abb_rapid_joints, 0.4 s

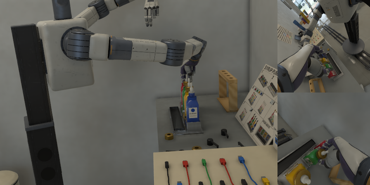R joints 79 10 -84 56 104 -60 -47, 637 51 190, 1 -1 -100, 9 100 -1, 35, tips 15 22 124, 24 72 125, 6 72 125, -10 40 66, -21 39 59. L joints 117 41 -98 65 143 -106 -83, 531 239 493, 0 0 -100, 50 87 0, 50, tips 15 -14 124, 24 -79 125, 6 -79 125, -10 -40 66, -22 -39 59. Torso joints 730. Base. Camera -142 -1372 587, 32 91 -26, 93 -36 -9
T_ROB_R: MoveAbsJ [78.7,10.1,-83.7,55.6,104.0,-59.8,-47.5], vmax, fine, tool0;
T_ROB_R: g_MoveTo 35.3;
T_ROB_R: Set_thumb [14.5,22.2,124.4];
T_ROB_R: Set_index [24.2,72.5,125.3];
T_ROB_R: Set_middle [6.1,72.5,124.8];
T_ROB_R: Set_ring [-9.6,40.0,66.0];
T_ROB_R: Set_little [-21.3,39.2,59.4];
T_ROB_L: MoveAbsJ [116.9,41.1,-98.2,65.3,143.2,-106.5,-83.3], vmax, fine, tool0;
T_ROB_L: g_MoveTo 49.7;
T_ROB_L: Set_thumb [14.6,-14.3,124.4];
T_ROB_L: Set_index [24.0,-78.8,125.4];
T_ROB_L: Set_middle [6.0,-79.2,125.3];
T_ROB_L: Set_ring [-10.2,-40.1,66.1];
T_ROB_L: Set_little [-21.7,-39.5,59.2];
Set_torso [729.8];
Set_base [0.0,0.0,0.0];

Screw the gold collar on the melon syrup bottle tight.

T_ROB_R: MoveAbsJ [83.0,15.8,-93.7,74.3,77.1,-46.5,13.0], vmax, fine, tool0;
T_ROB_R: g_MoveTo 15.4;
T_ROB_R: Set_thumb [17.9,50.6,115.3];
T_ROB_R: Set_index [22.1,55.9,120.8];
T_ROB_R: Set_middle [6.2,59.1,120.5];
T_ROB_R: Set_ring [-9.5,40.0,60.8];
T_ROB_R: Set_little [-20.3,40.2,55.1];
T_ROB_L: MoveAbsJ [116.9,41.0,-98.2,65.1,143.2,-106.6,-83.3], vmax, fine, tool0;
T_ROB_L: g_MoveTo 49.9;
T_ROB_L: Set_thumb [14.8,-14.4,124.5];
T_ROB_L: Set_index [23.9,-78.8,125.4];
T_ROB_L: Set_middle [5.5,-80.0,124.8];
T_ROB_L: Set_ring [-10.3,-40.2,66.3];
T_ROB_L: Set_little [-21.5,-39.5,59.2];
Set_base [0.1,0.1,0.0];
